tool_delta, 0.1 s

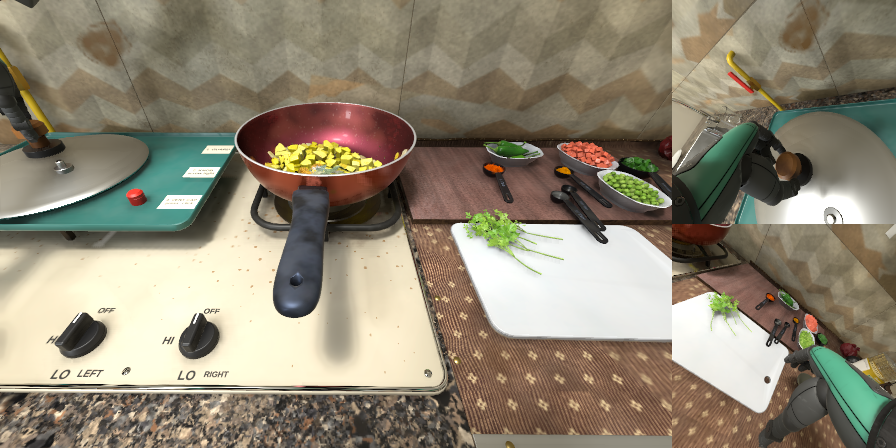R 451 200 173, 0 100 0, 0 0 100, 96, tips 15 -12 123, 21 106 124, 4 106 125, -13 107 122, -28 104 102. L -488 171 437, -1 100 0, 64 0 -77, 25, tips 16 -20 125, 14 -76 126, 7 -44 75, -9 -41 67, -21 -40 60. Base. Head 0 24. Camera 305, 0 65 76, 100 0 0

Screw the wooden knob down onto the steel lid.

R500500500 L500500500500500500481t499489499i501511499m500500500r500500499l500500500 B500500500
